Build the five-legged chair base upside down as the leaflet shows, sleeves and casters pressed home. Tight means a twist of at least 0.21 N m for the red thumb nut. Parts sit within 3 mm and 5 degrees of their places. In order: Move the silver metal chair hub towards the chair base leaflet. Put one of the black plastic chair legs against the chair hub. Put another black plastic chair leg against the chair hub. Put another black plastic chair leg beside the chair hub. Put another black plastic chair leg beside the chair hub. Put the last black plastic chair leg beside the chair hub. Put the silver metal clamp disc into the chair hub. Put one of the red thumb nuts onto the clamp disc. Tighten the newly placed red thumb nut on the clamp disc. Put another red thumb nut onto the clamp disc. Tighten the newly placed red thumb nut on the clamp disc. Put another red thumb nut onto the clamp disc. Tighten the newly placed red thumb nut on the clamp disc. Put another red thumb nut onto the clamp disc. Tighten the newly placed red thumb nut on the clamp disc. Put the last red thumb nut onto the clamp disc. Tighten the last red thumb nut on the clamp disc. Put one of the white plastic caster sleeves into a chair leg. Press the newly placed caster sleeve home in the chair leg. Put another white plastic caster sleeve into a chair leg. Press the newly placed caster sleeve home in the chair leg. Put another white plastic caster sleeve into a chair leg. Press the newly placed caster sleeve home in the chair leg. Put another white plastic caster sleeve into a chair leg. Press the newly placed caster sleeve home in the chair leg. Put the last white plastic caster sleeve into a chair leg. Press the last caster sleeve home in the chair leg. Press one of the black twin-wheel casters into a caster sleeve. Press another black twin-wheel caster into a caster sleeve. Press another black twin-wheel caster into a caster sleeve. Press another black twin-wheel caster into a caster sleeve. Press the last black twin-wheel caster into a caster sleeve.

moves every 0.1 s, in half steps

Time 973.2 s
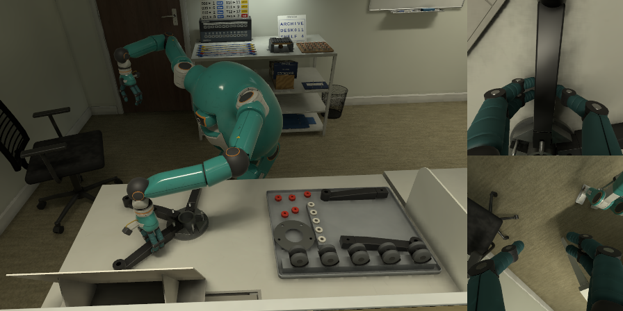C534 R362672632500600500588500452067t500457645i512541647m488542647e408613691 L426713429501600496427503568026t500522645i512479646m488479646e497645451

Lt500501500i500499500m500499500
Lt500502500i500498500m500498500
Lt500503500i500497500m500497500
Lt500503500i500496500m500496500
Lt500506500i500493500m500494500
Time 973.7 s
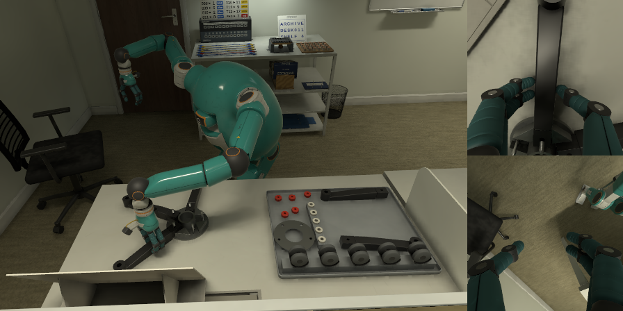C534 R362672632500600500588500452067t500457645i512541647m488542647e408613691 L426713429501600496427503568035t500527645i512475646m488475646e497645451

Lt500504500
Lt500503500m500496500
hold
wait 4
L500498500
L500488500
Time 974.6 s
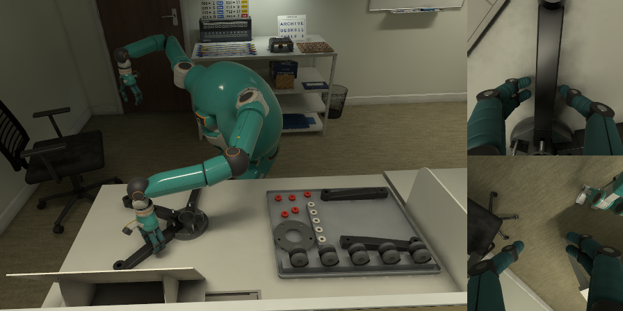C534 R362672632500600500588500452067t500457645i512541647m488542647e408613691 L426713429501600496427503568043t500531645i512470647m488470646e497645451

L500476500
L500466500
L500464500
L500476500
hold
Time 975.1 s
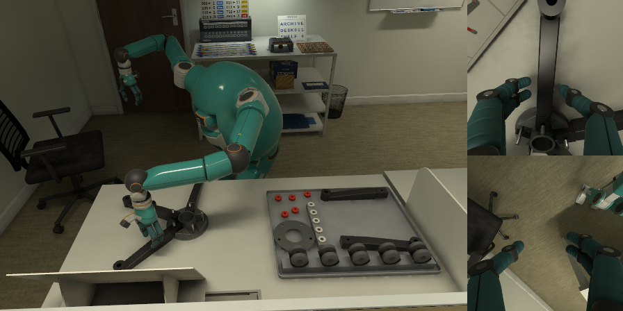C534 R362672632500600500588500452067t500457645i512541647m488542647e408613691 L426705429500600496427503568043t500531645i512470647m488470646e498642451

hold
hold
L500484500
L499468498502500499500
L497476495505500502500
L496496493508500502500
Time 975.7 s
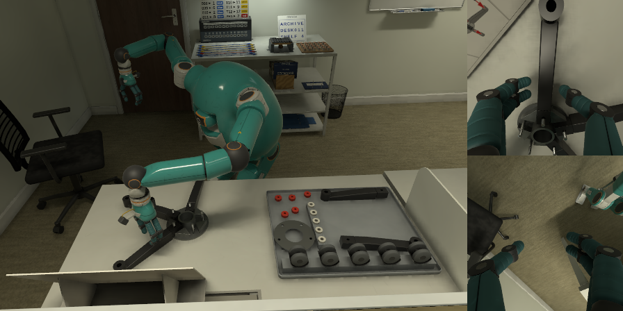C534 R362672632500600500588500452067t500457645i512541647m488542647e408613691 L426701429500600498427502568043t500531645i512470647m488470646e497640451

L497508495
L496510497
L497508499
L500504500
hold
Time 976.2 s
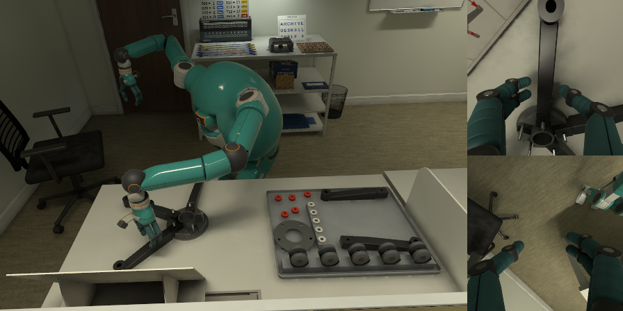C534 R362672632500600500588500452067t500457645i512541647m488542647e408613691 L425703428500600500427500568043t500531645i512470647m488470646e496641451

hold
hold
L500520500
L500538500
L498544501
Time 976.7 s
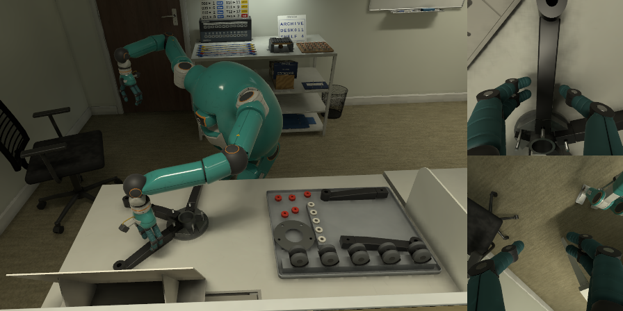C534 R362672632500600500588500452067t500457645i512541647m488542647e408613691 L425708428500600500427500568043t500531645i512470647m488470646e496643451

L500540500
L500530500
L500522500
hold
hold
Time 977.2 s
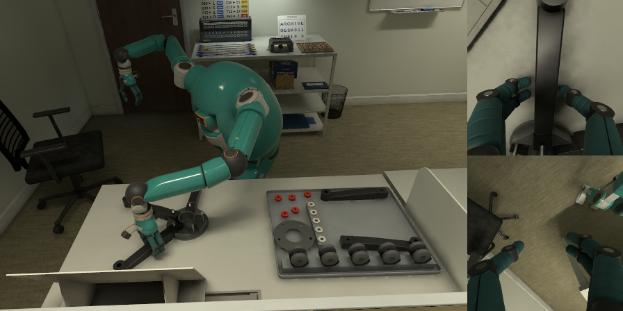C534 R362672632500600500588500452067t500457645i512541647m488542647e408613691 L425715428500600500427500568043t500531645i512470647m488470646e495647452

hold
L500500500
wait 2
Lt500495500i500505500m500505500
hold
Lt500495500i500505500
Lt500495500i500505500m500504500
Lt500495500i500505500m500504500
Lt500501500i500505500m500504500
